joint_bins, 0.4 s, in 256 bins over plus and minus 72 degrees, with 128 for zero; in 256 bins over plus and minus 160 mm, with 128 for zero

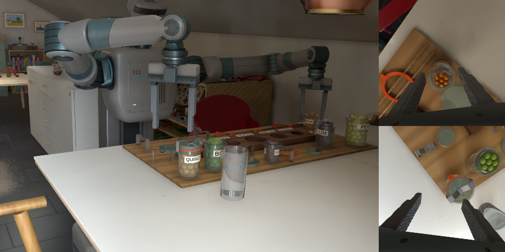R joints 112 29 -98 76 -72 97 -89, 689 -192 906, 0 0 -100, 70 72 0, 87. L joints 125 85 -113 103 95 -101 -23, 458 599 813, 0 0 -100, 65 76 0, 71. Torso joints 462. Base. Camera 1633 -708 1171, -83 50 -24, 51 86 3

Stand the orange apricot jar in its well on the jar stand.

128 128 128 128 128 128 128 173 128 128 128 128 128 128 128 61 128 128 128 128
